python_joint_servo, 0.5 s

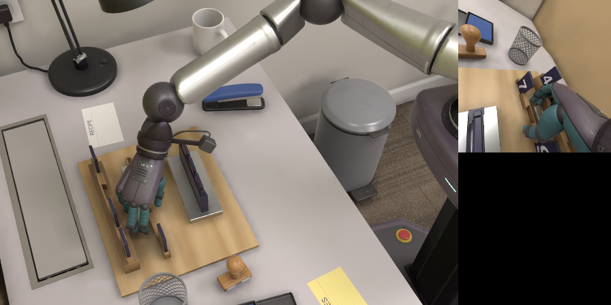R joints 54 91 70 69 -53 44 -55, 652 -108 34, 2 -1 -100, 62 78 0, 51, tips 15 14 125, 24 80 126, 6 80 126, -10 40 66, -21 39 60. Torso joints 697. Base. Camera 674 536 1006, -17 -60 -78, -96 27 1
arm.servo_j([0.944, 1.593, 1.229, 1.202, -0.933, 0.764, -0.966])
arm.gripper.move(0.051)
arm.move_thumb(0.015, 0.014, 0.125)
arm.move_index(0.024, 0.080, 0.126)
arm.move_middle(0.006, 0.080, 0.126)
arm.move_ring(-0.010, 0.040, 0.066)
arm.move_little(-0.021, 0.039, 0.060)
torso.move(0.697)
base.move(0.000, 0.000, 0.000)

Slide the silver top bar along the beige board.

arm.servo_j([0.956, 1.654, 1.296, 0.932, -0.858, 0.953, -1.212])
arm.move_thumb(0.015, 0.013, 0.124)
torso.move(0.699)
